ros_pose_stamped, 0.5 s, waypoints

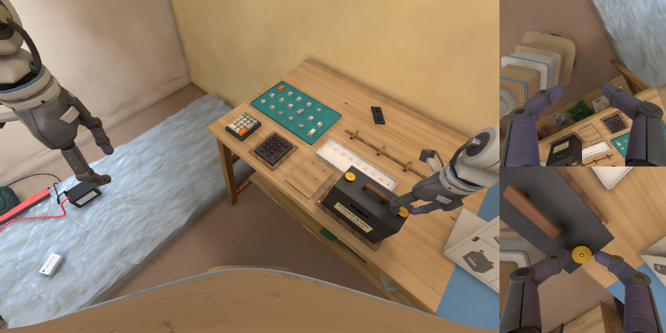R 274 -377 153, 0 0 -100, -1 -100 0, 30, tips 0 -24 146, 0 23 147. L 299 261 323, 0 0 -100, 97 26 0, 47, tips 0 32 146, 0 -32 147. Base. Head 0 57. Camera 86 -1 644, 54 0 -84, 0 -100 0
right_pose: {position: {x: 0.2739, y: -0.3770, z: 0.1527}, orientation: {x: 1.000, y: -0.007, z: 0.000, w: 0.001}}
right_gripper: {position: 0.0303}
right_thumb: {thumb_x: 0.0000, thumb_y: -0.0238, thumb_z: 0.1460}
right_index: {index_x: 0.0000, index_y: 0.0231, index_z: 0.1466}
left_pose: {position: {x: 0.2990, y: 0.2609, z: 0.3234}, orientation: {x: 0.608, y: 0.794, z: 0.000, w: 0.001}}
left_gripper: {position: 0.0467}
left_thumb: {thumb_x: 0.0000, thumb_y: 0.0318, thumb_z: 0.1461}
left_index: {index_x: 0.0000, index_y: -0.0315, index_z: 0.1468}
base: {forward: 0.0000, left: 0.0000, turn_left: 0.000}
head: {pan: 0.002, tilt: 1.000}

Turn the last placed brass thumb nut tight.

right_pose: {position: {x: 0.2740, y: -0.3761, z: 0.1451}, orientation: {x: 0.915, y: 0.403, z: 0.000, w: 0.000}}
right_gripper: {position: 0.0302}
right_thumb: {thumb_x: 0.0000, thumb_y: -0.0235, thumb_z: 0.1460}
right_index: {index_x: 0.0000, index_y: 0.0226, index_z: 0.1465}
left_pose: {position: {x: 0.2990, y: 0.2608, z: 0.3237}, orientation: {x: 0.608, y: 0.794, z: 0.000, w: 0.001}}
left_gripper: {position: 0.0466}
left_thumb: {thumb_x: 0.0000, thumb_y: 0.0323, thumb_z: 0.1461}
left_index: {index_x: 0.0000, index_y: -0.0318, index_z: 0.1468}
base: {forward: -0.0001, left: 0.0003, turn_left: 0.000}
